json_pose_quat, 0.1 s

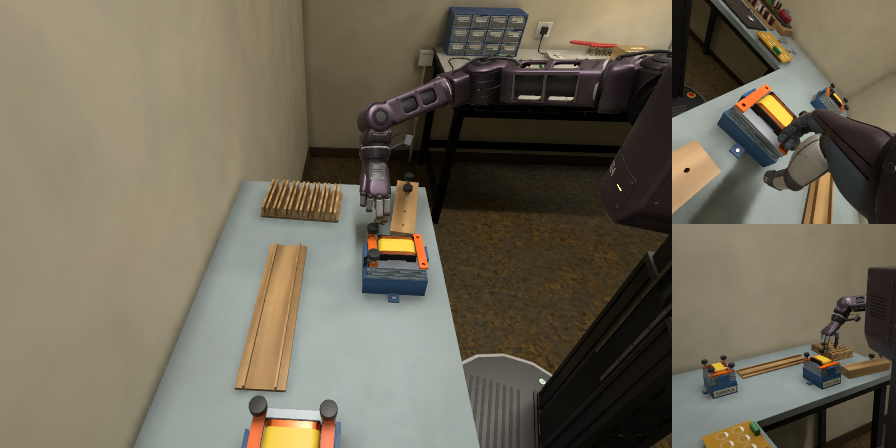R 515 1 122, 1 0 -100, -38 93 0, 38, tips 13 13 105, 20 65 105, 6 62 104, -8 34 55, -18 33 50. Base. Camera 382 652 662, 25 -71 -66, -94 -34 1
{"arm": {"position": [0.515, 0.001, 0.122], "rotation": [0.005, -0.191, 0.981, 0.001], "gripper": 0.038, "thumb": [0.013, 0.013, 0.105], "index": [0.020, 0.065, 0.105], "middle": [0.006, 0.062, 0.104], "ring": [-0.008, 0.034, 0.055], "little": [-0.018, 0.033, 0.050]}, "base": [0.000, 0.000, 0.000]}

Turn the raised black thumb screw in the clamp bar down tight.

{"arm": {"position": [0.508, 0.009, 0.119], "rotation": [0.004, -0.193, 0.981, -0.001], "gripper": 0.045, "middle": [0.006, 0.075, 0.107], "little": [-0.018, 0.033, 0.049]}}
